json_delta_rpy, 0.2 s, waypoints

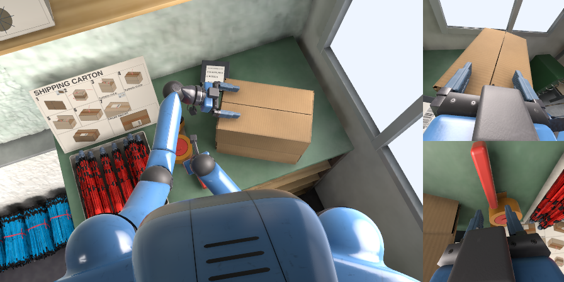R 462 79 82, 38 17 -91, -42 91 0, 50. L 619 -76 250, -3 -95 -32, -100 3 0, 94. Base. Camera 12 25 1416, 37 -1 -93, -3 -100 0

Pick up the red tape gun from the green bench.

{"right": {"position": {"x": 0.0, "y": -0.2, "z": -26.8}, "rotation": {"roll": 0.5, "pitch": -0.1, "yaw": 0.4}}, "left": {"position": {"x": 0.4, "y": -0.4, "z": -4.7}, "rotation": {"roll": 0.5, "pitch": -0.1, "yaw": 0.1}}, "base": {"forward": 0.0, "left": 0.1, "turn_left": 0.0}}
